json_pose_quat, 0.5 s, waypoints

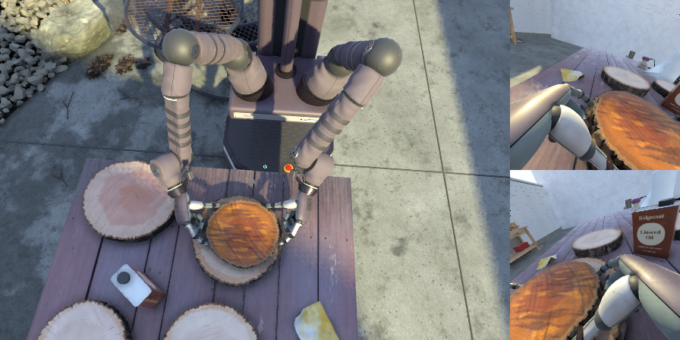R 662 -220 65, 15 77 -63, 98 -18 1, 83, tips 15 -26 137, 15 110 140, 6 35 80, -9 32 70, -23 32 63. L 645 -10 65, 31 -71 -63, -92 -39 -1, 82, tips 15 25 137, 15 -109 141, 7 -35 80, -9 -32 70, -22 -31 63. Camera 955 -52 1151, -42 -3 -91, -8 100 0
{"right": {"position": [0.662, -0.220, 0.065], "rotation": [0.273, -0.692, -0.578, -0.336], "gripper": 0.083, "thumb": [0.015, -0.026, 0.137], "index": [0.015, 0.110, 0.140], "middle": [0.006, 0.035, 0.080], "ring": [-0.009, 0.032, 0.070], "little": [-0.023, 0.032, 0.063]}, "left": {"position": [0.645, -0.010, 0.065], "rotation": [0.234, 0.750, -0.502, 0.361], "gripper": 0.082, "thumb": [0.015, 0.025, 0.137], "index": [0.015, -0.109, 0.141], "middle": [0.007, -0.035, 0.080], "ring": [-0.009, -0.032, 0.070], "little": [-0.022, -0.031, 0.063]}}

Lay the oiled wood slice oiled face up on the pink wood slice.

{"right": {"position": [0.663, -0.214, 0.065], "rotation": [0.273, -0.692, -0.578, -0.335], "gripper": 0.080, "thumb": [0.015, -0.024, 0.137], "index": [0.016, 0.109, 0.141], "ring": [-0.009, 0.032, 0.071]}, "left": {"position": [0.646, -0.015, 0.065], "thumb": [0.015, 0.024, 0.137], "index": [0.016, -0.109, 0.141], "ring": [-0.009, -0.033, 0.070]}}
